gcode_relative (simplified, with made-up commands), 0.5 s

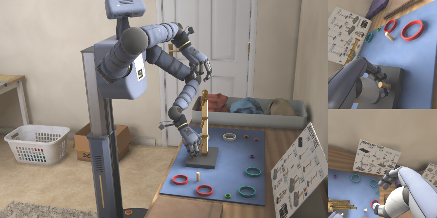R 435 -143 479, 3 15 -99, 93 -37 -3, 41, tips 15 18 124, 23 75 125, 6 74 125, -10 40 66, -21 39 60. L 379 -48 51, 15 9 -98, -71 70 -5, 6, tips 15 -35 124, 24 -55 126, 6 -58 125, -10 -42 56, -22 -42 51. Base. Camera 655 -1616 892, -24 91 -35, 97 24 -4

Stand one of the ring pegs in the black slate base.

T1 G91 G1 X0.0 Y-4.6 Z-26.8 A-1.5 B0.6 C1.5 S33.5
T1 M100 (thumb) -0.1 3.9 1.0
T1 M100 (index) -0.4 -4.4 0.0
T1 M100 (middle) 0.0 -4.8 0.0
T2 G91 G1 X0.0 Y0.0 Z-2.1 A0.0 B0.0 C0.0 S0.0
T2 M100 (thumb) -1.8 7.1 2.0
T2 M100 (index) 1.4 -3.6 1.1
T2 M100 (middle) 0.5 -2.8 1.0
